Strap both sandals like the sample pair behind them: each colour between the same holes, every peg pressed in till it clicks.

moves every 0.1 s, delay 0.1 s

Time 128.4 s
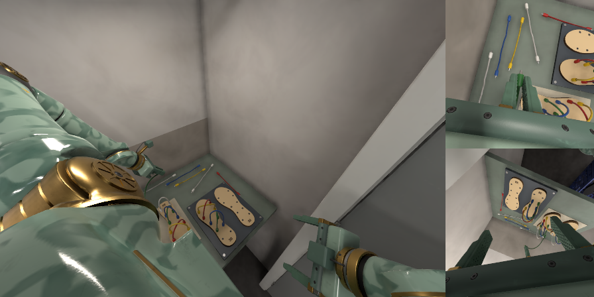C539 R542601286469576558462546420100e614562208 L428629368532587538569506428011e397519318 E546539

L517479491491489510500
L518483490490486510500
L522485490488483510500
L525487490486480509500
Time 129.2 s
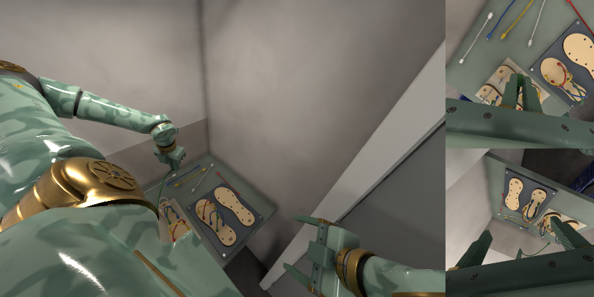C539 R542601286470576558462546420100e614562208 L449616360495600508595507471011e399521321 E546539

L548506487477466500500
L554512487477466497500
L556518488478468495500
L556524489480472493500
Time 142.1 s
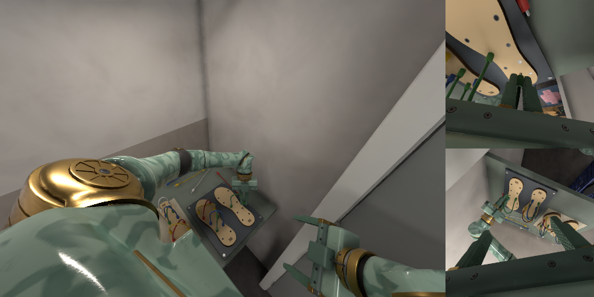C539 R542601286469576558462546420100e614562208 L522662346500592460600499497011e462584338 E546539

hold
L499500500500500500500
hold
hold
L501506499
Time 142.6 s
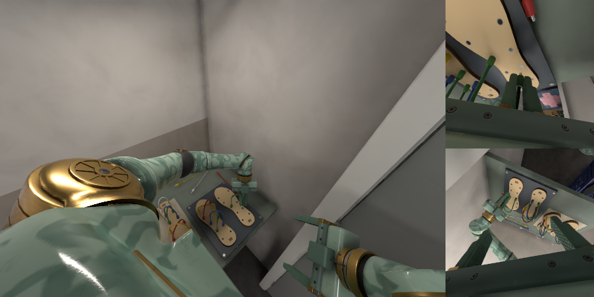C539 R542601286469576558462546420100e614562208 L522664347498592460600502499011e464585337 E546539

L500511499501500499500
L500511499
L500507499
L500505499
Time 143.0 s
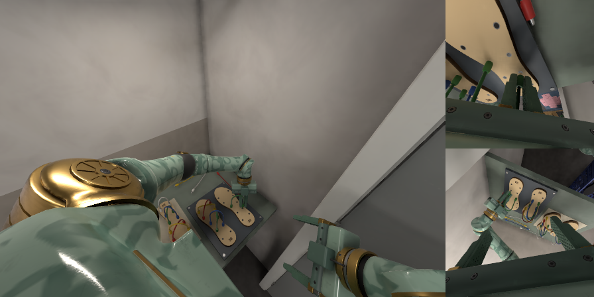C539 R542601286469576558462546420100e614562208 L522667346499592461600501499011e465587336 E546539

L499504500
L499503500
hold
hold
L499506500
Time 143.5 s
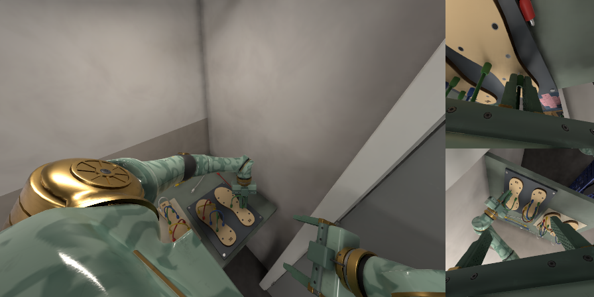C539 R542601286469576558462546420100e614562208 L522668347499592461600501499011e466587336 E546539

L499510499
L499513499
L500514499
L500511499
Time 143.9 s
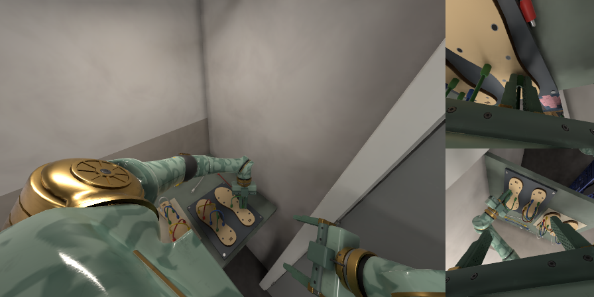C539 R542601287469576558462546420100e614562209 L522669347499592461600501499011e467588336 E546539

hold
hold
hold
L500505500
L500502500500500500510
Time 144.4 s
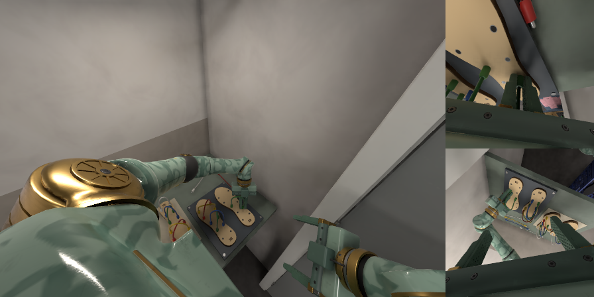C539 R542601287469576558462546420100e614562208 L522670347499592461600501499011e468588336 E546539

L500501500500500500508
hold
hold
L500499500
L500490504
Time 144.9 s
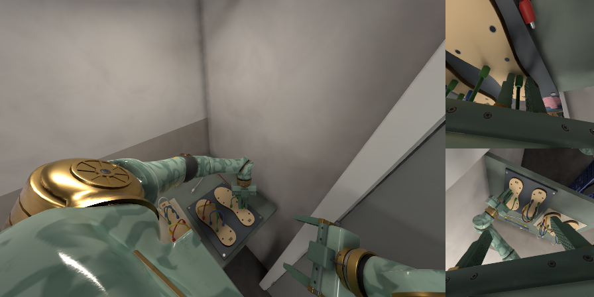C539 R542601286469576558462546420100e614562208 L522670346498592460600501499019e468588335 E546539

L500478510
L499467514
L497463516500501497516
L492469517500502483500
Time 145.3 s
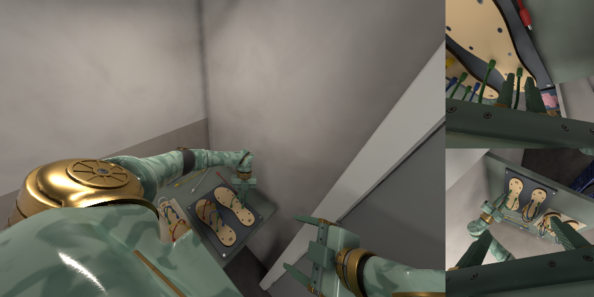C539 R542601286469576558462546420100e614562208 L522660351499592461600501499024e465584338 E546539

L487477519501504468500
L482484520505503461500e432505488
L480488522510499460500
L478490525515494461500
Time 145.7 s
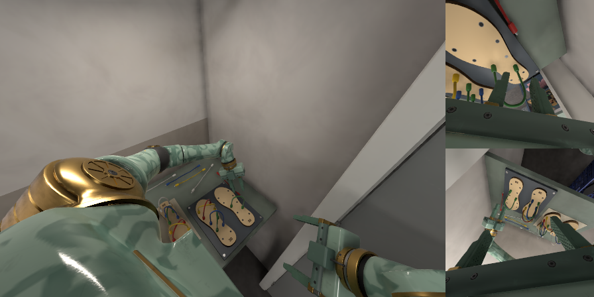C539 R542601286469576558462546420100e614562208 L517651359538585464590457493035e444582338 E546539

L477491528519490463500
L473493532523486468500
L468495536527481473500
L463498540531476481500
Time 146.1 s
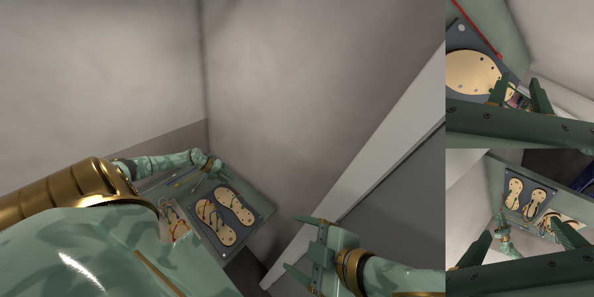C539 R542601286469576558462546420100e614562208 L507647371579561495560421485035e421585326 E546539

L457501542532471489500
L454504543530470499500
L454507542527471507500
L461508537521476512500
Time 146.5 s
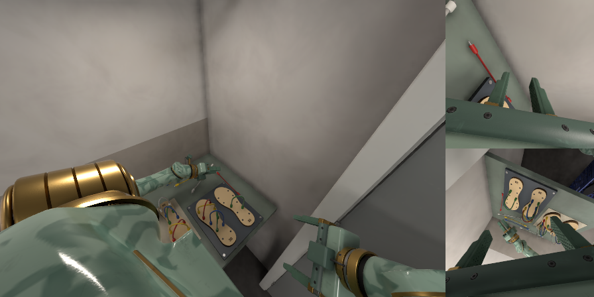C539 R542601286469576558462546420100e614562208 L490647389577541549559425471035e413596306 E546539

L470509530515481514500
L477507524511486514500e488464540
L476508522508488514500e494463542
L472511524506489518500
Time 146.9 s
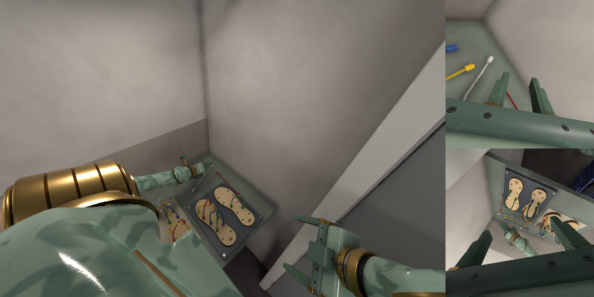C539 R542601286469576558462546420100e614562208 L480649400556540572577442473035e411591311 E546539

L472513528505490522500
L470516532502492526500
L470519534500495528500
L475519530498497525500
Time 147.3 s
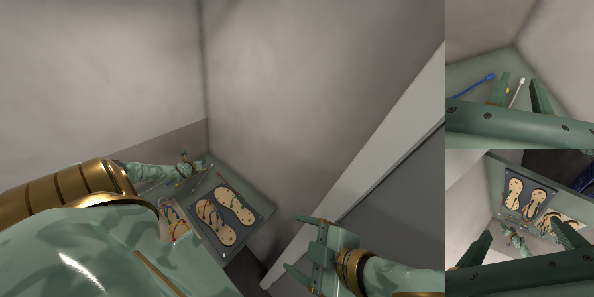C539 R542601286470576558462546420100e614562208 L468655412531547582594471481035e415583324 E546539

L482517523497499520500
L489516515497500512500
L494514509498500506500
L498509504
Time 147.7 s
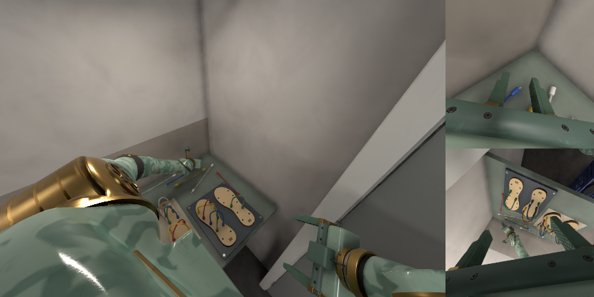C539 R542601286469576558462546420100e614562208 L459662423514556582599499484035e425584330 E546539

hold
hold
hold
hold
L502512500
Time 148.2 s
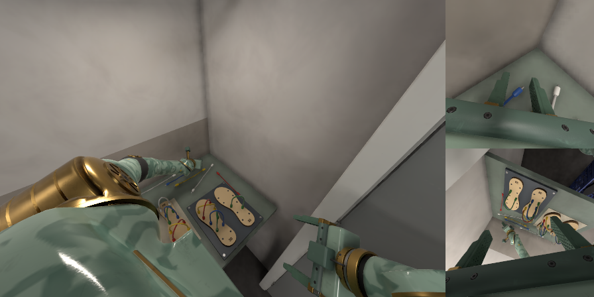C539 R542601286469576558462546420100e614562208 L458664424513557581599501484035e428585330 E546539

L504523499
L504522498
L501514498
L500507499
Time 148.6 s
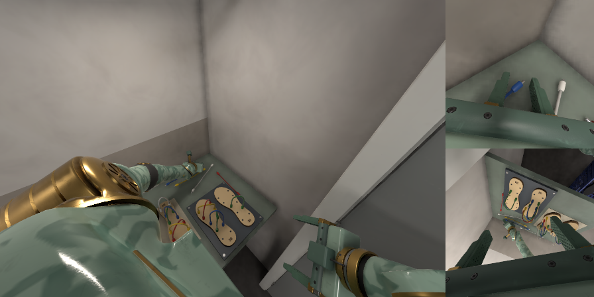C539 R542601286469576558462546420100e614562208 L459672424513557581599501484035e435592328 E546539

L500504499
L500503499
L499503500
L500502500
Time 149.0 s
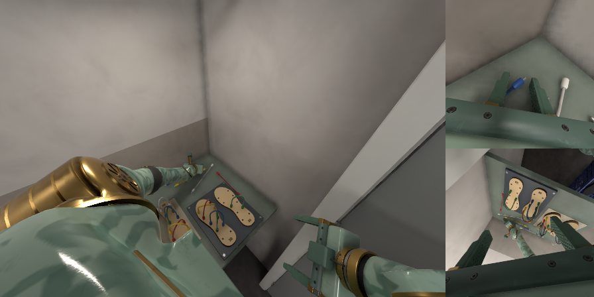C539 R542601286469576558462546420100e614562208 L459674424513557581599501484035e438594327 E546539

L500502499
hold
hold
hold
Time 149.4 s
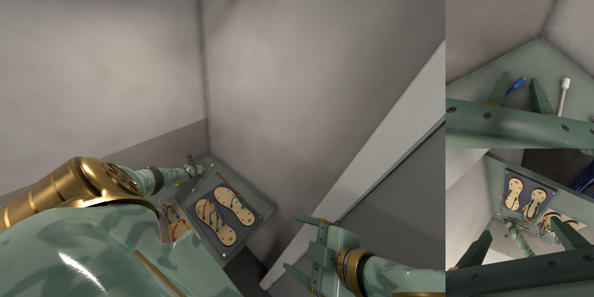C539 R542601286469576558462546420100e614562208 L459674424513556582599501484035e440595327 E546539

L500502499499500500465
hold
L501502500
hold
